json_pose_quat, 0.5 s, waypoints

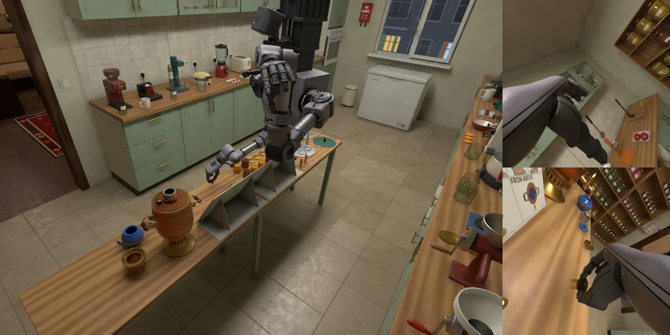R 336 -299 82, 6 -18 -98, 100 -2 7, 10, tips 14 29 124, 22 63 125, 5 45 63, -12 42 56, -28 39 52. L 511 433 867, 27 67 -69, -50 -51 -70, 96, tips 15 12 123, 26 -105 124, 5 -106 125, -16 -106 122, -40 -102 103. Base. Camera 973 960 1117, -50 -66 -55, -81 58 4
{"right": {"position": [0.336, -0.299, 0.082], "rotation": [0.086, 0.713, 0.695, -0.041], "gripper": 0.010, "thumb": [0.014, 0.029, 0.124], "index": [0.022, 0.063, 0.125], "middle": [0.005, 0.045, 0.063], "ring": [-0.012, 0.042, 0.056], "little": [-0.028, 0.039, 0.052]}, "left": {"position": [0.511, 0.433, 0.867], "rotation": [0.392, -0.870, 0.299, -0.022], "gripper": 0.096, "thumb": [0.015, 0.012, 0.123], "index": [0.026, -0.105, 0.124], "middle": [0.005, -0.106, 0.125], "ring": [-0.016, -0.106, 0.122], "little": [-0.040, -0.102, 0.103]}, "base": [0.000, 0.000, 0.000]}

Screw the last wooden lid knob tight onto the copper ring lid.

{"right": {"position": [0.430, -0.298, 0.062], "rotation": [0.317, 0.587, 0.729, -0.153], "gripper": 0.000, "thumb": [0.017, 0.040, 0.121], "index": [0.021, 0.053, 0.122], "little": [-0.027, 0.039, 0.052]}}
